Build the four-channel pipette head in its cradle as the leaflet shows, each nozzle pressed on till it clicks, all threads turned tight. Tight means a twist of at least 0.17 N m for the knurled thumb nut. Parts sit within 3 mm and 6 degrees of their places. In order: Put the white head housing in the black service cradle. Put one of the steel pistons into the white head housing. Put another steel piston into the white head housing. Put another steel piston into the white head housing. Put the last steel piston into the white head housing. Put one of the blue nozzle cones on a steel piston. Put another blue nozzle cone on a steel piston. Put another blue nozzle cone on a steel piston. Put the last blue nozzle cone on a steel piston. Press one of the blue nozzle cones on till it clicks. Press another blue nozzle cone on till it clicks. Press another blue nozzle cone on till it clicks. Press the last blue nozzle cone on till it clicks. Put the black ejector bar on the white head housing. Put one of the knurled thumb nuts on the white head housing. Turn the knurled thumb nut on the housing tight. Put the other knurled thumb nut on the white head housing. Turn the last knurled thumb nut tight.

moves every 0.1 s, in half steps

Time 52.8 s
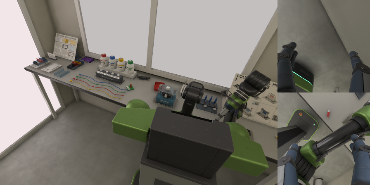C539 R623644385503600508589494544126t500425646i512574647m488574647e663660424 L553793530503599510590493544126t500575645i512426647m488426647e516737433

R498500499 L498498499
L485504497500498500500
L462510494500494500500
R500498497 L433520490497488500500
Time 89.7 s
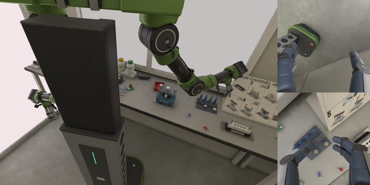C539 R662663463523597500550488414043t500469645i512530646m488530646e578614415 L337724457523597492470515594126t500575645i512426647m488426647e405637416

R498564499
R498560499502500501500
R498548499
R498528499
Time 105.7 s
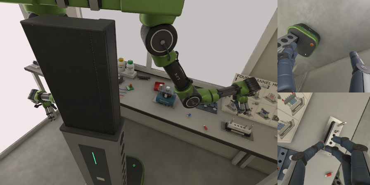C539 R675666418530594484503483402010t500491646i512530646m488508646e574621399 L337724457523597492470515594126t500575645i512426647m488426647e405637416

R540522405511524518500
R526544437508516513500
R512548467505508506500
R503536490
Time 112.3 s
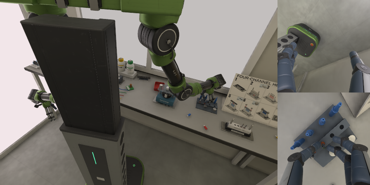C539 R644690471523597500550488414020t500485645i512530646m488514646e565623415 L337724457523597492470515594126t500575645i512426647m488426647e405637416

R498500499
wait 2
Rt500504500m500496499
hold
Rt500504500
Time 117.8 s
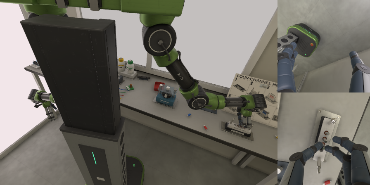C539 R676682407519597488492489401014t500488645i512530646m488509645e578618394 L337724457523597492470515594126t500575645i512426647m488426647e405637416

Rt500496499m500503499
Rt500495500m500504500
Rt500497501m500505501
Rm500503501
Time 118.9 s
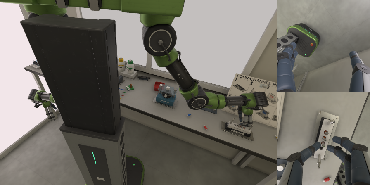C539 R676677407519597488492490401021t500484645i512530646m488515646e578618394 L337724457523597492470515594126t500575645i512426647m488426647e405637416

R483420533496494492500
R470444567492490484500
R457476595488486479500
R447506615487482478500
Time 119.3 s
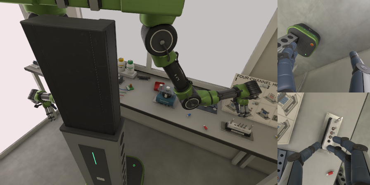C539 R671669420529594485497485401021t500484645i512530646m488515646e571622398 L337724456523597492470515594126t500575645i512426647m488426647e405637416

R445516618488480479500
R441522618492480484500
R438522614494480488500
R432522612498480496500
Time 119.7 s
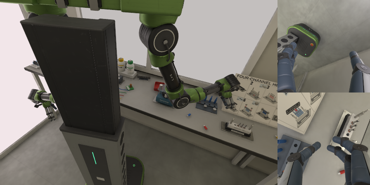C539 R661672440540590484508479403021t500484645i512530646m488515646e560628404 L337724457523597492470515594126t500575645i512426647m488426647e405637416

R430522608499478502500
R426522607503478510500
R424522603504480515500
R421522601506480522500
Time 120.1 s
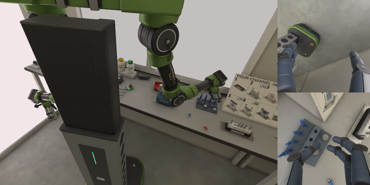C539 R649677460537592489521480404021t500484645i512530646m488515646e555629409 L337724457523597492470515594126t500575645i512426647m488426647e405637416

R422520596507480525500
R429518582507482525500
R444514563506486522500
R465508537504492515500
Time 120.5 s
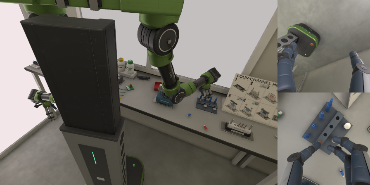C539 R637680474524597495533487406021t500484645i512530646m488515646e556628414 L337724457523597492470515594126t500575645i512426647m488426647e405637416

R484502515
R495498504500498503500
R498498499
hold
R500502497
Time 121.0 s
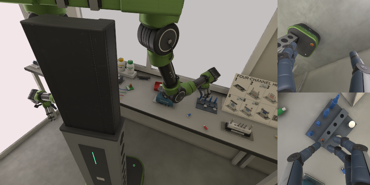C539 R635680475522597496534488407021t500484645i512530646m488515646e556627415 L337724457523597492470515594126t500575645i512426647m488426647e405637416

R500514497
R500528497
R500538497
R500540497
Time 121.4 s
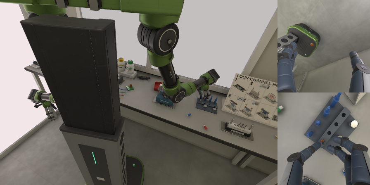C539 R636684475522597496534488407021t500484645i512530646m488515646e556627415 L337724457523597492470515594126t500575645i512426647m488426647e405637416

R500536497
R500528497
R500518497
hold
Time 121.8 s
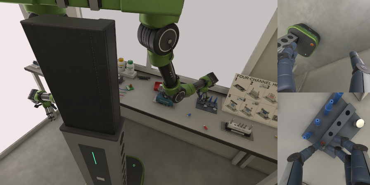C539 R636690475522597496534488407021t500484645i512530646m488515646e557627415 L337724457523597492470515594126t500575645i512426647m488426647e405637416

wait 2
Rt500503501m500496500
hold
Rt500504500m500496499
Rt500505500m500495499
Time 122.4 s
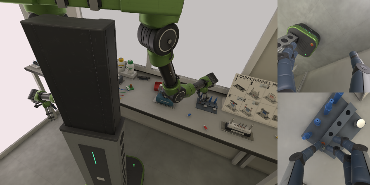C539 R636690475522597496534488407016t500487646i512530646m488511646e557627415 L337724457523597492470515594126t500575645i512426647m488426647e405637416

Rm500495499
Rm500495499
Rt500502499m500495498
Rm500494498
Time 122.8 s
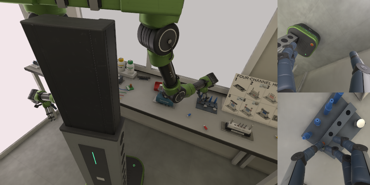C539 R636690475522597496534488407012t500490646i512530646m488508645e557627415 L337724457523597492470515594126t500575645i512426647m488426647e405637416

Rt500503498
Rt500504498m500494498
Rt500505497m500494497
Rt500506498
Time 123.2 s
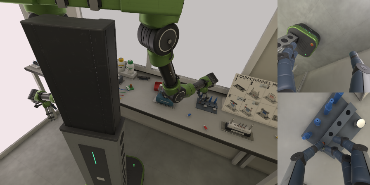C539 R636690475522597496534488407010t500490645i512530646m488507645e557627415 L337724457523597492470515594126t500575645i512426647m488426647e405637416

hold
R498494499
R498476499
R501454496501500498500
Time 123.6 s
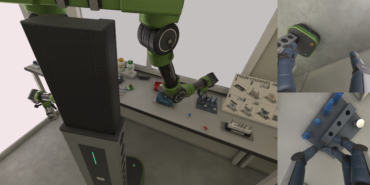C539 R636689475522597496534488407010t500491645i512530646m488507645e556627414 L337724457523597492470515594126t500575645i512426647m488426647e405637416

R508432486499502494500
R520422473497506490500
R538430451496512485500
R555448429495516479500
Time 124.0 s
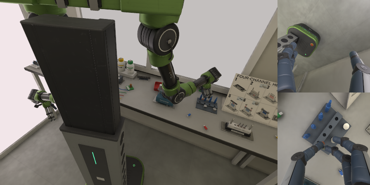C539 R639677471527596494531486406010t500491645i512530646m488507645e556628413 L337724457523597492470515594126t500575645i512426647m488426647e405637416

R564466410495518476500
R567474403494520478500
R566476400495520484500
R566478397496520489500
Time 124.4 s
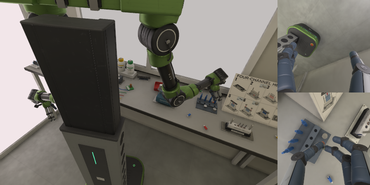C539 R651672455538592488518480404010t500491645i512530646m488507645e555629408 L337724457523597492470515594126t500575645i512426647m488426647e405637416

R561478394496520495500
R560478392500520500500
R555476392502520504500
R553476388506520509500
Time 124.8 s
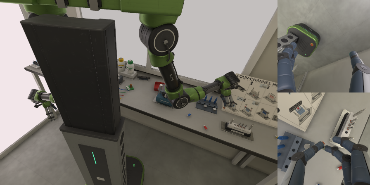C539 R661668436537591483506479402010t500491645i512530646m488507645e560628404 L337724457523597492470515594126t500575645i512426647m488426647e405637416

R549478387508520516500
R547482386511520518500
R538504394512518521500
R530528408510516520500
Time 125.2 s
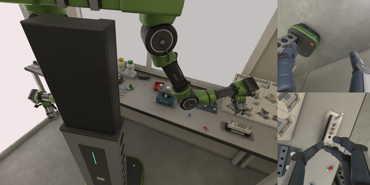C539 R670666417525596485496485401010t500491645i512530646m488507645e570623398 L337724457523597492470515594126t500575645i512426647m488426647e405637416

R518546439508512513500
R508550469
R501534488502502501500
hold
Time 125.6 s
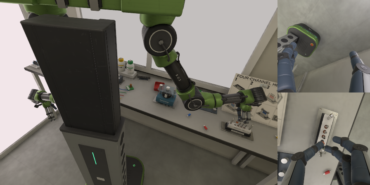C539 R672674409519597487492488401010t500491645i512530646m488507645e574621395 L337723456523597492470515594126t500575645i512426647m488426647e405637416

R498502499
hold
hold
R498506499499500502500
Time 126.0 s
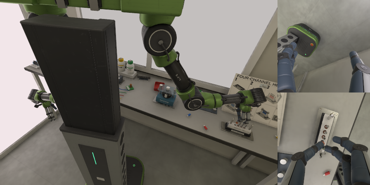C539 R672675409519597487492488401010t500491645i512530646m488507645e574621394 L337724457523597492470515594126t500575645i512426647m488426647e405637416

R498512499499500504500
R498518499
R498518499
R498520499
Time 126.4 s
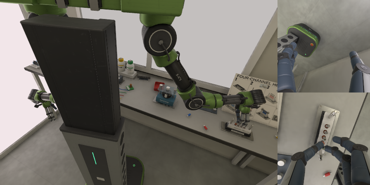C539 R672678409517598487492488401010t500491645i512530646m488507645e575620395 L337724457523597492470515594126t500575645i512426647m488426647e405637416

R498518499500500500500
R498520499
R498518499
R498512499
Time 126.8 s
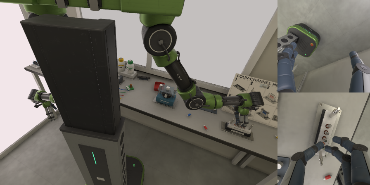C539 R672682409516598486492488401010t500491645i512530646m488507645e575620395 L337724457523597492470515594126t500575645i512426647m488426647e405637416

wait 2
R498498499
hold
Rt500497499m500503499
Rm500503500
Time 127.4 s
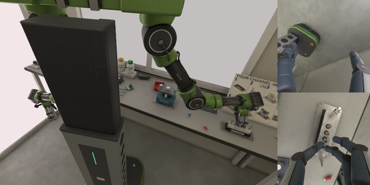C539 R672682409516598487492488401011t500491645i512530646m488508645e576619395 L337724457523597492470515594126t500575645i512426647m488426647e405637416

Rt500497499
Rt500497499m500503499
Rt500495500m500504500
Rt500496501m500504501
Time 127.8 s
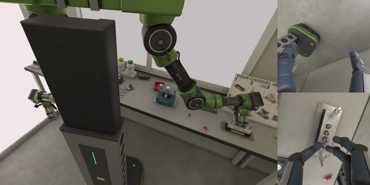C539 R672682409516598487492488401017t500487644i512530646m488511644e576619395 L337724457523597492470515594126t500575645i512426647m488426647e405637416

hold
hold
Rt500500501m500501501
Rm500501501
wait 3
R498474499
R497450500
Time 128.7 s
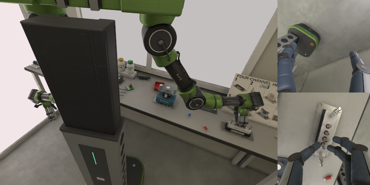C539 R672682409516598487492488401021t500484646i512530646m488515646e576620395 L337724457523597492470515594126t500575645i512426647m488426647e405637416

R496424512496498495500
R493420530493496490500
R491442563487494481500
R487472592482492474500
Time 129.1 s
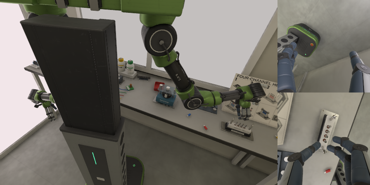C539 R672669414522596483493485401021t500484646i512530646m488515646e573621397 L337724456523597492470515594126t500575645i512426647m488426647e405637416

R483502617480488473500
R483512627483486475500
R485518628489486482500
R486520627494486488500
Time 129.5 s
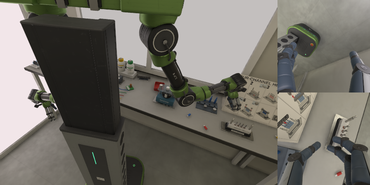C539 R670670435537589476497475403021t500484646i512530646m488515646e566624406 L337724457523597492470515594126t500575645i512426647m488426647e405637416

R486520627498486493500
R486520627499486494500
R486518627501488496500
R486516624499488494500
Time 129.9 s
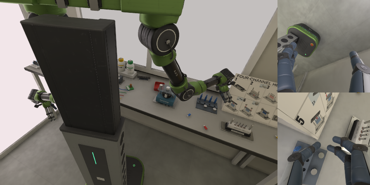C539 R668674458543588477504473404021t500484646i512530646m488515646e567621415 L337724457523597492470515594126t500575645i512426647m488426647e405637416

R486514607499488494500
R488512583
R493506550500494497500
hold
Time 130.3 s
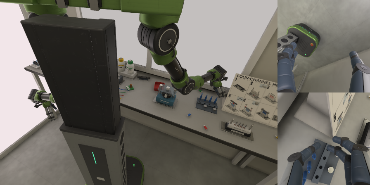C539 R666677474546586479509472404021t500484646i512530646m488515646e569618423 L337724457523597492470515594126t500575645i512426647m488426647e405637416

hold
hold
hold
hold
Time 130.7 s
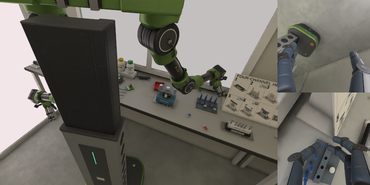C539 R666677475546586479509472405021t500484646i512530646m488515646e569617423 L337724457523597492470515594126t500575645i512426647m488426647e405637416

Rt500497500m500503500
hold
hold
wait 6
R500518497
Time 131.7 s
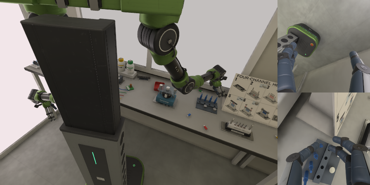C539 R666677475546586479509472405025t500481646i512530646m488518646e569617423 L337724457523597492470515594126t500575645i512426647m488426647e405637416

R498538496502500501500
R498556496
R498558499
R498552499
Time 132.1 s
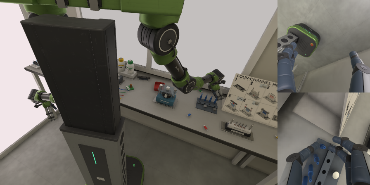C539 R666686474546587479509472404025t500481646i512530646m488518646e570617423 L337724457523597492470515594126t500575645i512426647m488426647e405637416

R498540499
R498522499
hold
hold
